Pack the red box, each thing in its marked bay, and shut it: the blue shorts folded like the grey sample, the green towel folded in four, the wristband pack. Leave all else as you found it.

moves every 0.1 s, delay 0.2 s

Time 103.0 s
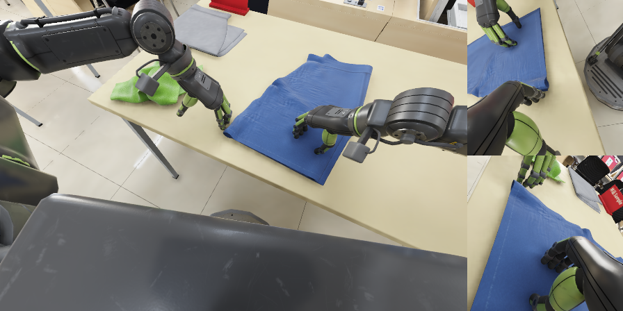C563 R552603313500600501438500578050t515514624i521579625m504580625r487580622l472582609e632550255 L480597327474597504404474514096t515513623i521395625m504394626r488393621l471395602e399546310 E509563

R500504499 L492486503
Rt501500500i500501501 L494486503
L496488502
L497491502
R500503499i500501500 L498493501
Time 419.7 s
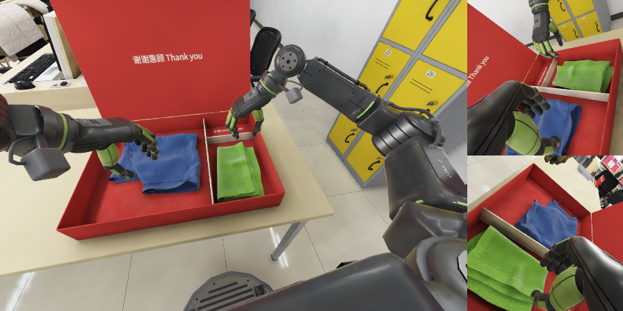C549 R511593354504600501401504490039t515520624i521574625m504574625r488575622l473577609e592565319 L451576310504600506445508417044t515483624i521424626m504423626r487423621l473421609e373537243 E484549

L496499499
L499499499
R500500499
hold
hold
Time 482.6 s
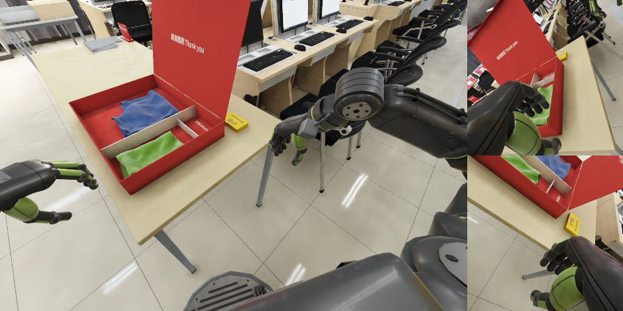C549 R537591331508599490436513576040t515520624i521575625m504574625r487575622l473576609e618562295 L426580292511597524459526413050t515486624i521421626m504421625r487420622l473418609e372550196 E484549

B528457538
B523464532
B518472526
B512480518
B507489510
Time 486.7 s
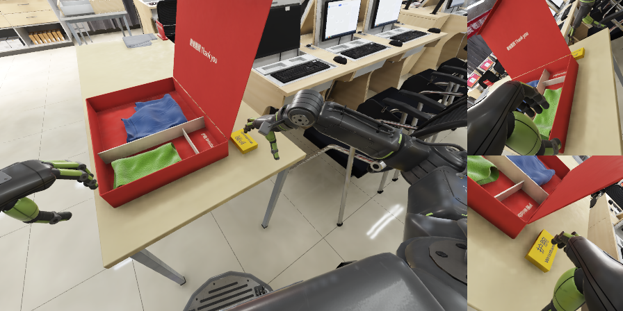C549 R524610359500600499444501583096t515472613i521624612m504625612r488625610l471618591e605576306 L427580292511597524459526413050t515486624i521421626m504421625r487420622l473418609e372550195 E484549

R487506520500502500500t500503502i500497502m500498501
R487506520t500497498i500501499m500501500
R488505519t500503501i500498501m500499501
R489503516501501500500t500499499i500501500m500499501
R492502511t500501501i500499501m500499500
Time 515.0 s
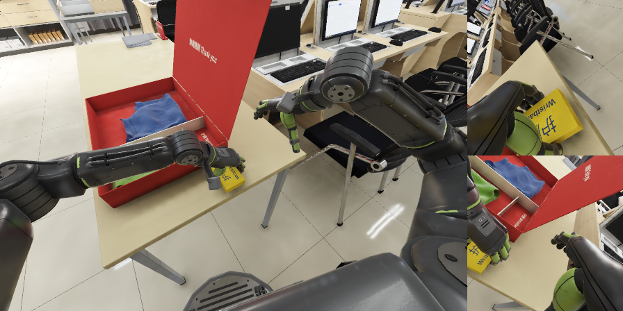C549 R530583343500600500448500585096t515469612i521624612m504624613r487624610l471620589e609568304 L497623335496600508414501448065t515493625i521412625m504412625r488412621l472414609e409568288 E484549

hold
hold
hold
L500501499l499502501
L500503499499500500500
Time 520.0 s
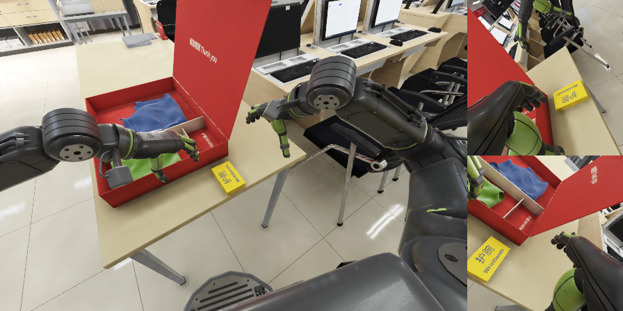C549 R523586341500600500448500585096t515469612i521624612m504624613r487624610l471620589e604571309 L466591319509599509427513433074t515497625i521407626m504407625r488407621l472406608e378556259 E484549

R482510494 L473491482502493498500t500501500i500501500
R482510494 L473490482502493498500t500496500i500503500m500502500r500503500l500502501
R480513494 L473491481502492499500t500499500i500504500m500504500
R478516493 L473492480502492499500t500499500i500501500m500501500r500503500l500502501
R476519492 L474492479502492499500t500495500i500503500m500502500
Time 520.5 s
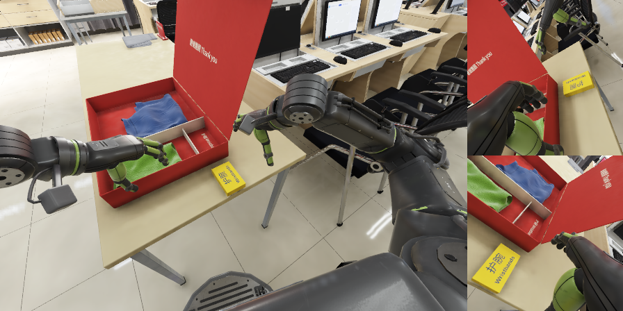C549 R514592339500600500448500585096t515469612i521624612m504624613r487624610l471620589e596575313 L451586310512598514437519424071t515495625i521409626m504409625r488411621l473409609e370554238 E484549

R475520492 L475493479501493499500t500498500i500504500m500504500r500502500l500503500
R477520492 L478494481501494499500t500501500i500499500m500501500
R480518493 L482495484501494499500t500498500i500502500m500502500r500501500
R486513494 L487497488501495500500t500499500i500502500m500502500
R491509496 L492498492501497500500t500498500i500502500m500501500
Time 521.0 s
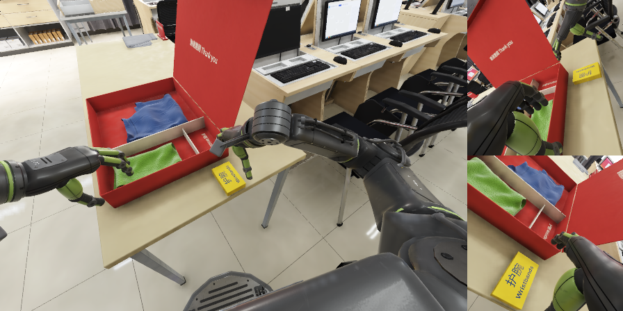C549 R501602335500600500448500585096t515469612i521624612m504624613r487624610l471620589e585583317 L437583300512597519449523417063t515492625i521414626m504413625r488414621l473413609e369552215 E484549

R496504498 L497498496t500494500i500504500m500503500
Lt500500499i500501500m500501500
Lt500496500i500503500m500502500
Lt500503500i500499500m500499500
Lm500499500
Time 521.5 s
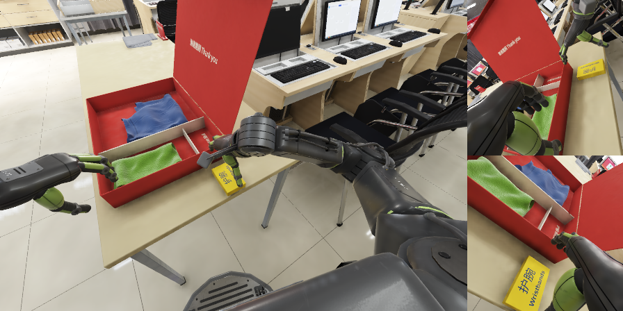C549 R496607333500600500448500585096t515469612i521624612m504624613r487624610l471620589e580586318 L433582297512597521454524415057t515488625i521417626m504416625r488415621l473413609e370552207 E484549

hold
R502499500
L502499500
R502500500 Lm500501500
hold
R501499500
hold
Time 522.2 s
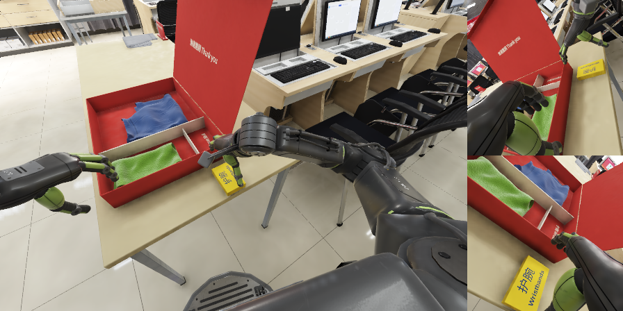C549 R496607334500600500448500585096t515469612i521624612m504624613r487624610l471620589e581586317 L433582297512597521454524415059t515490625i521416626m504415625r488415621l473413609e369552207 E484549

R501500500t500502501i500499500
R501504501t500506503i500497501m500499500
R500508502t500501500i499500500m499500500r500498502l500498502
R500511502500501500500t500503502i500499501m500499501
R500512502i500498502m500497503r500497502l501498502
R500513502t500501501i500499501m500499501
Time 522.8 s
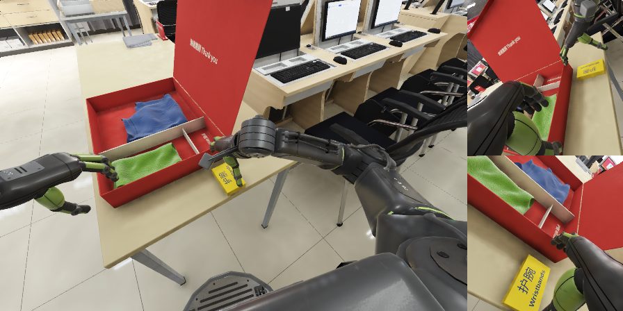C549 R496609335500600500448500586096t515472613i521623612m504624613r487624611l471619590e581587317 L433582297512597521454524415059t515490625i521416626m504416625r488415621l473413609e369552207 E484549

R501513502
R500513502i500499502m500499501l500499501
R500513501i501500500m500499501r500499501
R500513501t500504502i500498501m500498501
R501512501t500501500i500498501m500499500
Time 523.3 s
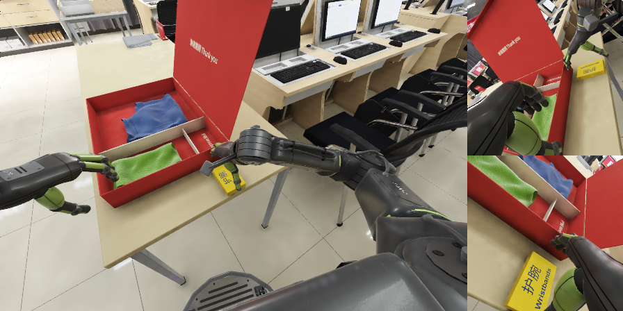C549 R496617336500600500449500586096t515473615i521621614m504622615r487621612l472617592e582590315 L433582297512597521454524415059t515490625i521416626m504416625r488415621l473413609e369552207 E484549

R501508500t500504501i500496502
R501504500t500500499i500501500
Rt500504502i500499500m500499501
Rt500497499i500501500m500500501
hold
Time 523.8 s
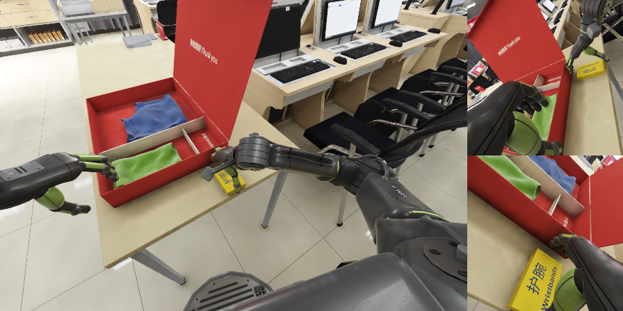C549 R496622336500600500449500586096t515477615i521619615m504620616r487620613l472617592e583592313 L433582297512597521454524415059t515490625i521416626m504416625r488415621l473413609e369552207 E484549

Rt500497499
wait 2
R500500500
R500501500
R500503499
R501504499
R501505500
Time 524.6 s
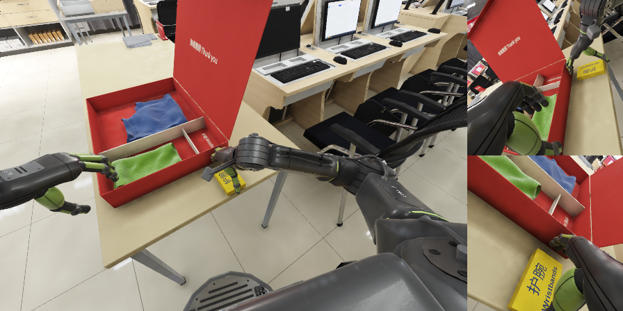C549 R495622336500600500449500586096t515474615i521619616m504620617r487620613l472617592e583592313 L433582297512597521454524415059t515490625i521416626m504416625r488415621l473413609e369552207 E484549

R500505500
R500505500
R500505500
R501505500500500501500e503499500
R501505499
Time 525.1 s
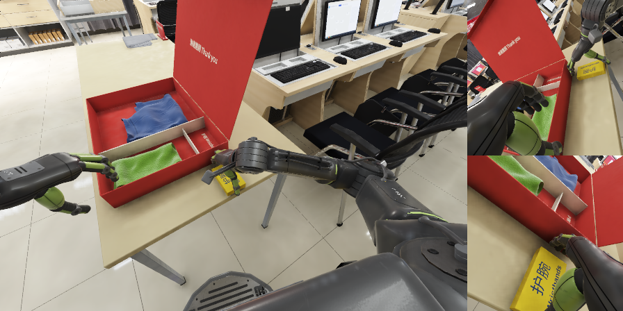C549 R495625336500600500449500586096t515474615i521619616m504620617r487620613l472617592e583594312 L433582297512597521454524415059t515490625i521416626m504416625r488415621l473413609e369552207 E484549

R501504500
R500503500
R500503500
hold
hold
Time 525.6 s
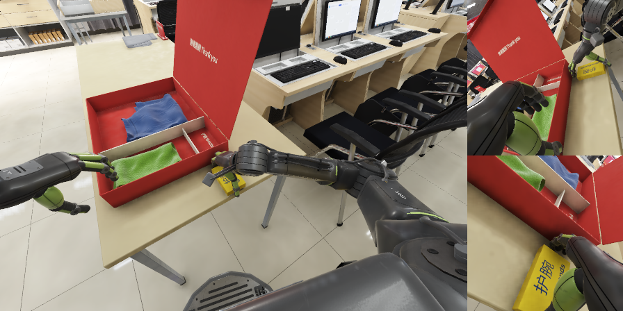C549 R495627337500600500449500586096t515474615i521619616m504620617r487620613l472617592e584594312 L433582297512597521454524415059t515490625i521416626m504416625r488415621l473413609e369552207 E484549

Rt500501500i500499501m500499501r500499501l500498501
Rt500502501r500498502l500498502
R501499500t500505503i500497502m500498501r500495503l500496503
Rt500503503i500495503m500495503l500497503
R501499501t500502502i500498501m500499501r500495503l500495504
Rt500504501i500497501m500498500
R500499500500499500500t500502501i500495503m500495503r500496503l500496503
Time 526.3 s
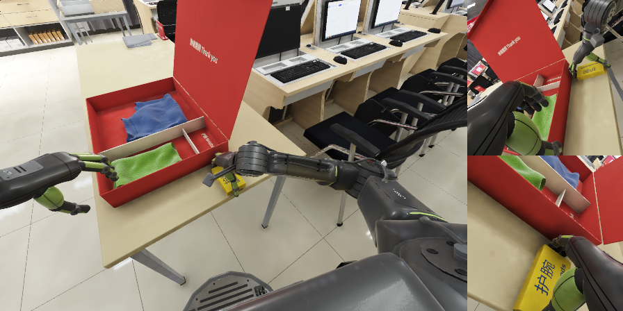C549 R495628337499600500449500586096t515478618i521616618m504617619r487616616l472613596e584594311 L433582297512597521454524415059t515490625i521416626m504416625r488415621l473413609e369552207 E484549

R500499500t500502501i500496502m500495503r500497502l500497502
Rt500501501i500497502m500496503
R501499500t500502501i500498502m500497502
Rt500502501i500501500m499500500r500497502l500498502
Rt500507502i500498500m500498500r500496502l500497502
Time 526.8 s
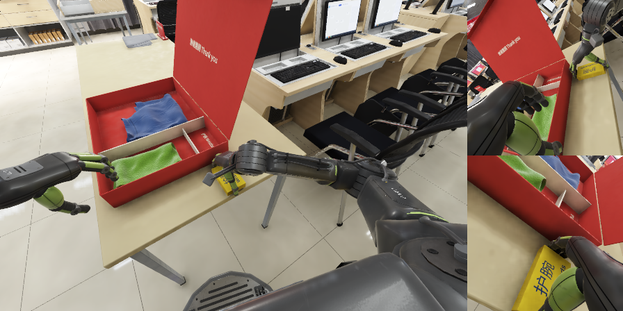C549 R495628337500600500448500585096t515481619i521611621m504612622r488611619l472608600e584594312 L433582297512597521454524415059t515490625i521416626m504416625r488415621l473413609e369552207 E484549

Rt500510503i500495501m500497500
Rt500509503
Rm500499501r500497501
R500500500
Ri500496502m500499501l500499501
R501500500500500500500r500497501
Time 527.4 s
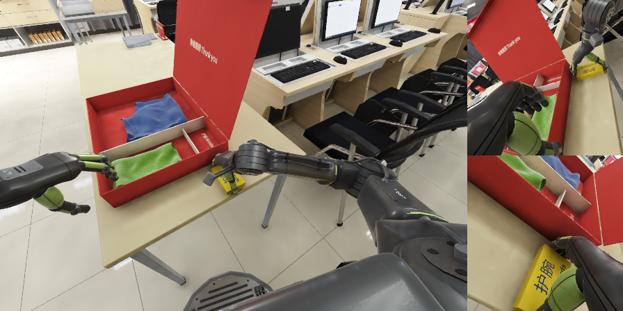C549 R495628337500600500448500585096t515486622i521609621m504609623r488608621l472604602e584594312 L433582297512597521454524415059t515490625i521416626m504416625r488415621l473413609e369552207 E484549

Ri500495502
Rr500496501
hold
R501499500
R501494500
R501488500
R500484500
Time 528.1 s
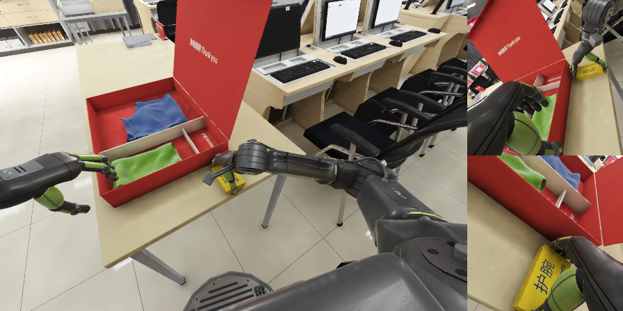C549 R495628337500600500448500585096t515487622i521610622m504609623r487608621l472603603e584593312 L433582297512597521454524415059t515490625i521416626m504416625r488415621l473413609e369552207 E484549

R500482500
R501483500t498505501m500498500
R501485499500500499500
R501490499
hold
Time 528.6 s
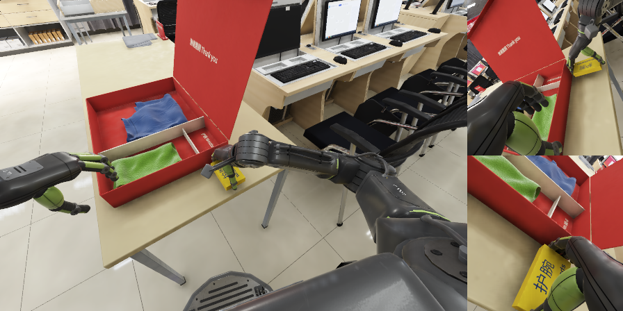C549 R495620337500600500448500585096t516487622i521610622m504609623r487608621l472603603e583591314 L433582297512597521454524415059t515490625i521416626m504416625r488415621l473413609e369552207 E484549

hold
R500499500
R500498500
R501495500
R501491500t497504501r501496501
R501486499
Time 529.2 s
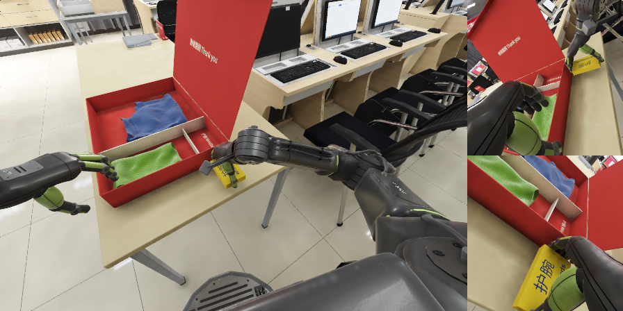C549 R495618337501600500448501585096t515487622i521610622m504609623r487608621l472603603e582590315 L433582297512597521454524415059t515490625i521416626m504416625r488415621l473413609e369552207 E484549

R500482499
R500480500500500501500
R500481501t500506501m500499500r500497501
R498483504
R495485508
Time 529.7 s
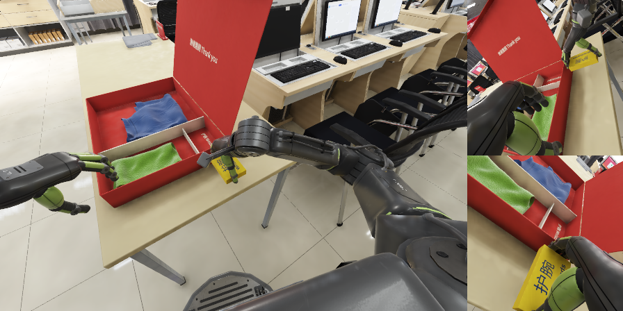C549 R495610337500600500448500585096t513486622i521609622m504609623r488608621l472603603e580587317 L433582297512597521454524415059t515490625i521416626m504416625r488415621l473413609e369552207 E484549

R492488513
R489491517
R489495519501500500500
R490498518
R490499517
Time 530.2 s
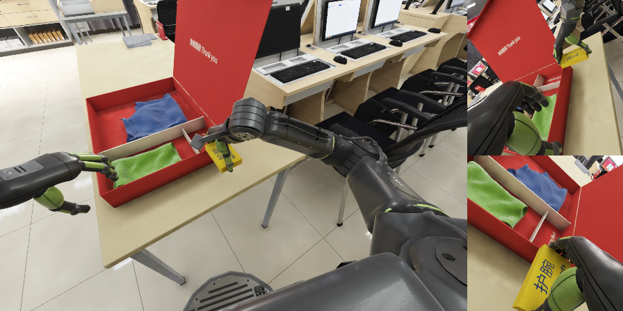C549 R492604342500600500448500585096t515488622i521610622m504609623r488608621l472603603e575584320 L433582297512597521454524415059t515490625i521416626m504416625r488415621l473413609e369552207 E484549

R490499517
R490499518e490494505
R490499518t499503501i500494502m500498501r501495501
R490498518
R489498518
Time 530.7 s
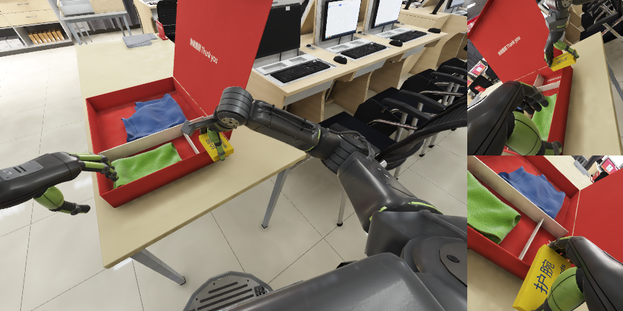C549 R485603353500600500448500585096t515488622i521610622m504609623r488608621l472603603e569582323 L433582297512597521454524415059t515490625i521416626m504416625r488415621l473413609e370552207 E484549

R490499519t499506501i500496501
R490499518
R490498518
R490498518t498504501r500497501
R490500518
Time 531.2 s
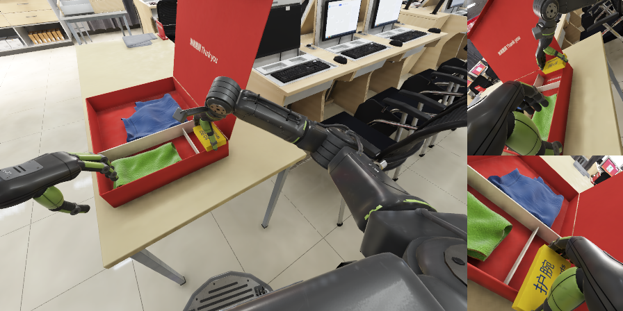C549 R479603363500600500448500585096t515487622i521609622m504608624r488607621l472603603e562580325 L433582297512597521454524415059t515490625i521416626m504416625r488415621l473413609e370552207 E484549

R490502518
R491505518
R493508516
R497512510
R500515505
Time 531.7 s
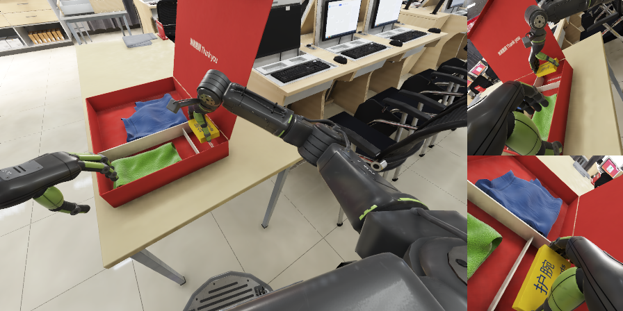C549 R473605374500600500448500585096t515486622i521609622m504608624r488608621l472603603e554578326 L433582297512597521454524415059t515490625i521416626m504416625r488415621l473413609e370552207 E484549

R501516502
R500515500
R500511500
R501508500
hold
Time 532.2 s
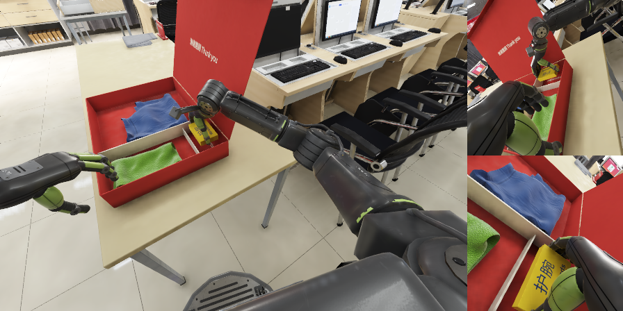C549 R471613377500600500448500585096t515487622i521609622m504609624r488608621l472603603e552581325 L433582297512597521454524415059t515490625i521416626m504416625r488415621l473413609e370552207 E484549

R502500499
hold
hold
R501499500
R501501500
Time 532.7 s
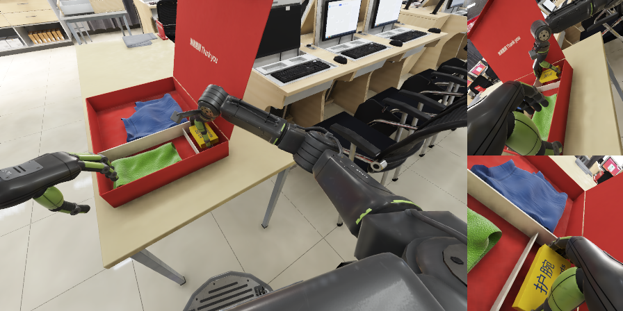C549 R472615377500600500448500585096t515487622i521609622m504609624r488608621l472603603e553582324 L433582297512597521454524415059t515490625i521416626m504416625r488415621l473413609e370552207 E484549

R500503499
R501504499
R501505499
R501505499
R501504499
R501504499500500501500
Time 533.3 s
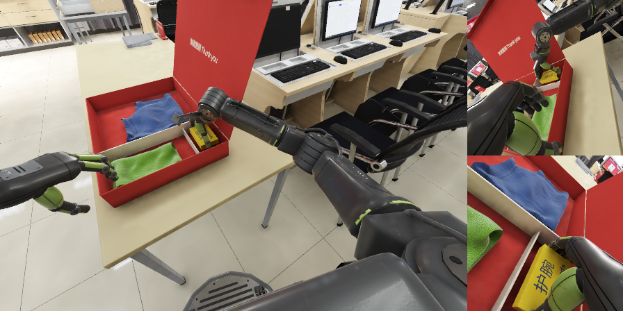C549 R472618377500600501448500585096t515487622i521609622m504609624r488608621l472603603e553583324 L433582297512597521454524415059t515490625i521416626m504416625r488415621l473413609e370552207 E484549

R501505500
R501504500
R501504499
R501505499e500500500
R501505499e500500500
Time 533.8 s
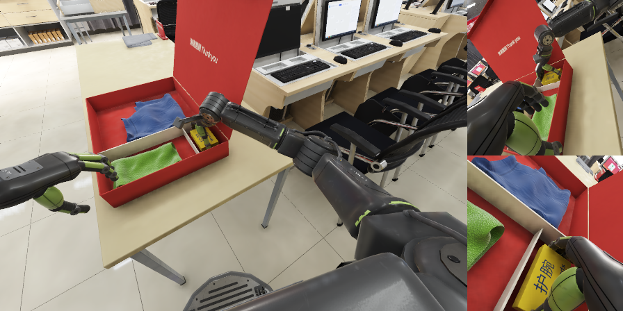C549 R471621377499600500448499585096t515487622i521609622m504609624r488608621l472603603e553585323 L433582297512597521454524415059t515490625i521416626m504416625r488415621l473413609e370552207 E484549

R501504499e499500500
R501504499
R501503500
R501501500499500500500
hold
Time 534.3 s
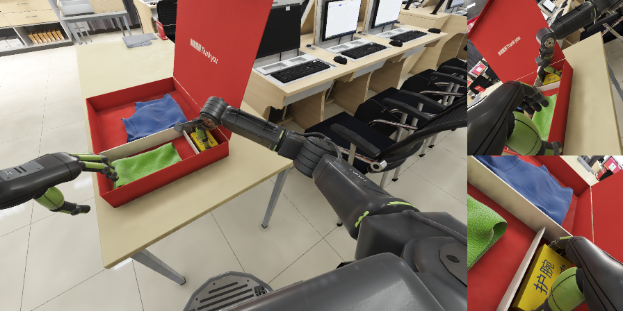C549 R471624377499600500448499585096t515487622i521609622m504609624r488608621l472603603e553586323 L433582297512597521454524415059t515490625i521416626m504416625r488415621l473413609e370552207 E484549

hold
R501499499
hold
R501500499
R501502499t500505501i499495502m501499500r500496501
R501503499
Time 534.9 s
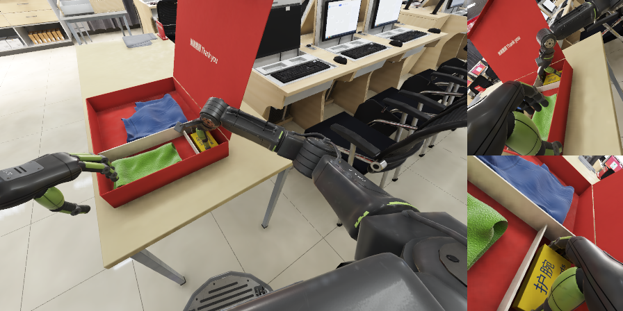C549 R471625377500600499448500585096t515487622i521609622m504609624r488608621l472603603e553586323 L433582297512597521454524415059t515490625i521416626m504416625r488415621l473413609e370552207 E484549

R501503499501500500500
R501502499
R501502499
R501503500
R502503500
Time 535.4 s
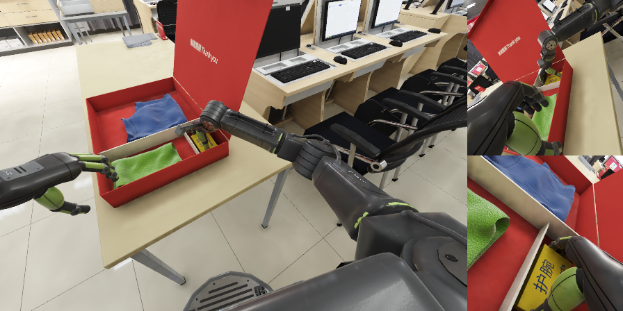C549 R471627377500600500448500585096t516487622i520610622m504609623r488608621l472603603e553587322 L433582297512597521454524415059t515490625i521416626m504416625r488415621l473413609e370552207 E484549

R501498499
hold
R501499500
Rt497504500i501494502
hold
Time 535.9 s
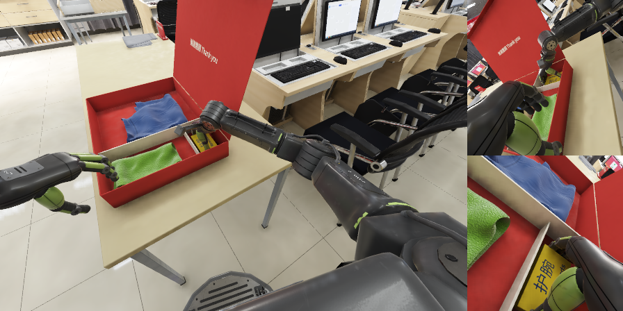C549 R471627377500600500448500585096t516487622i520610622m504609623r487608621l472603603e553587322 L433582297512597521454524415059t515490625i521416626m504416625r488415621l473413609e370552207 E484549

hold
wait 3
R501499499
Rt500503501i500496501m499499500r500497501
Rt500501500i500499500m500499500r500499500
Rt500499499i500501499m500501499r500501499l500501500
